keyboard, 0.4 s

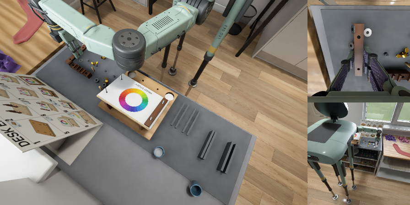R -363 569 499, 0 100 0, 84 0 -54, 21. Base. Camera 1375, 4 92 38, 100 -5 0

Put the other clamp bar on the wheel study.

> d11 r21 s7 x21
